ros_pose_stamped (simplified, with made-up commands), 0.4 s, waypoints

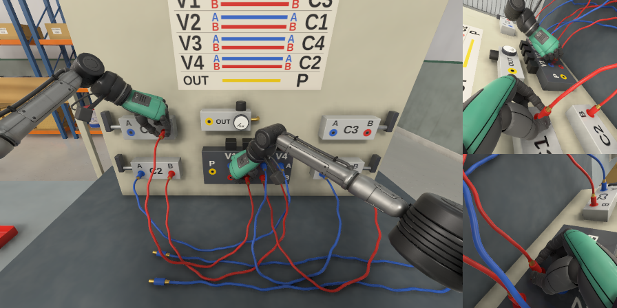R 677 -52 121, 56 -26 -79, -4 94 -34, 4, tips 15 34 124, 16 61 125, 7 45 62, -10 43 55, -22 42 51. L 676 208 287, 50 -1 -86, 1 100 0, 4, tips 16 -35 124, 16 -62 126, 6 -45 63, -10 -43 55, -22 -42 50. Base. Head 0 22. Camera 138 0 500, 89 0 -46, 0 -100 0
right_pose: {position: {x: 0.6765, y: -0.0518, z: 0.1206}, orientation: {x: -0.068, y: 0.943, z: -0.159, w: 0.284}}
right_gripper: {position: 0.0037}
right_thumb: {thumb_x: 0.0148, thumb_y: 0.0343, thumb_z: 0.1243}
right_index: {index_x: 0.0163, index_y: 0.0614, index_z: 0.1254}
right_middle: {middle_x: 0.0068, middle_y: 0.0448, middle_z: 0.0623}
right_ring: {ring_x: -0.0099, ring_y: 0.0432, ring_z: 0.0553}
right_little: {little_x: -0.0219, little_y: 0.0421, little_z: 0.0506}
left_pose: {position: {x: 0.6762, y: 0.2078, z: 0.2870}, orientation: {x: 0.005, y: 0.965, z: -0.003, w: 0.261}}
left_gripper: {position: 0.0037}
left_thumb: {thumb_x: 0.0160, thumb_y: -0.0345, thumb_z: 0.1243}
left_index: {index_x: 0.0159, index_y: -0.0616, index_z: 0.1260}
left_middle: {middle_x: 0.0061, middle_y: -0.0449, middle_z: 0.0627}
left_ring: {ring_x: -0.0100, ring_y: -0.0431, ring_z: 0.0554}
left_little: {little_x: -0.0219, little_y: -0.0423, little_z: 0.0504}
base: {forward: 0.0000, left: 0.0000, turn_left: 0.000}
head: {pan: 0.002, tilt: 0.383}

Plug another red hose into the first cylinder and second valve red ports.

right_pose: {position: {x: 0.6685, y: -0.0518, z: 0.1192}, orientation: {x: -0.063, y: 0.942, z: -0.160, w: 0.288}}
right_gripper: {position: 0.0123}
right_thumb: {thumb_x: 0.0148, thumb_y: 0.0279, thumb_z: 0.1243}
right_index: {index_x: 0.0163, index_y: 0.0667, index_z: 0.1255}
right_middle: {middle_x: 0.0068, middle_y: 0.0428, middle_z: 0.0693}
right_ring: {ring_x: -0.0099, ring_y: 0.0412, ring_z: 0.0613}
right_little: {little_x: -0.0209, little_y: 0.0401, little_z: 0.0556}
left_pose: {position: {x: 0.6684, y: 0.2071, z: 0.2846}, orientation: {x: 0.006, y: 0.962, z: 0.002, w: 0.274}}
left_gripper: {position: 0.0123}
left_thumb: {thumb_x: 0.0148, thumb_y: -0.0281, thumb_z: 0.1242}
left_index: {index_x: 0.0155, index_y: -0.0669, index_z: 0.1250}
left_middle: {middle_x: 0.0061, middle_y: -0.0439, middle_z: 0.0697}
left_ring: {ring_x: -0.0100, ring_y: -0.0411, ring_z: 0.0614}
left_little: {little_x: -0.0209, little_y: -0.0403, little_z: 0.0554}
base: {forward: -0.0002, left: 0.0000, turn_left: 0.000}
